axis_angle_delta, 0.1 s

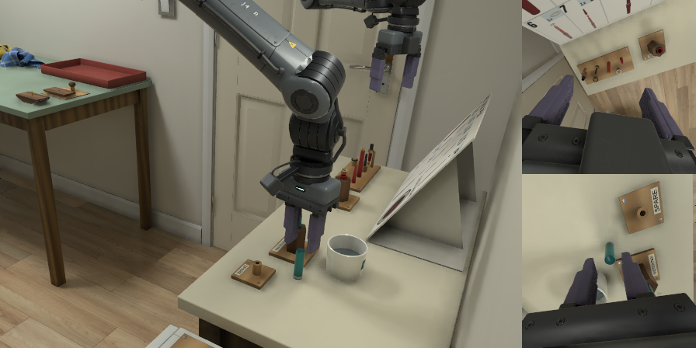R 442 -152 82, 0 0 -100, -93 -38 0, 36. L 205 246 273, 0 0 -100, 0 -100 0, 94. Base. Camera 992 -581 518, -78 47 -41, 50 87 6

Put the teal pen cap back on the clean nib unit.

right position: -0.1 0.1 -1.3; rotation: -0.01 0.01 1.00 1.8; gripper: 3.0
left position: 0.0 0.0 0.0
base: 0.0 0.0 0.0
